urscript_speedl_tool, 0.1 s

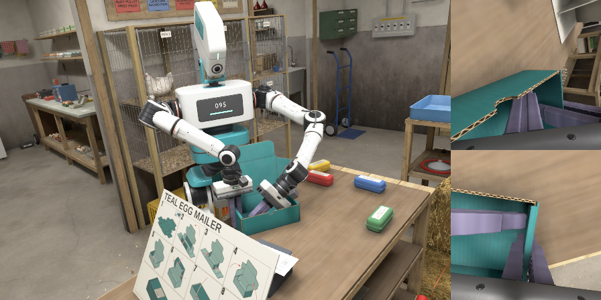R -26 644 1000, 0 100 -1, -95 -1 -30, 9. L 5 642 971, -76 61 -24, -58 -79 -19, 0. Base. Camera 671, -4 34 94, 99 10 0

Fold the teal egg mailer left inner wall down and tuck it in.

speedl(in_tool([0.000, 0.000, 0.000, 0.00, 0.00, 0.00]), a=5) # right
rq_move(216) # right
speedl(in_tool([0.000, 0.000, 0.000, 0.00, 0.00, 0.00]), a=5) # left
rq_move(254) # left
set_base([0.000, 0.000, 0.00])
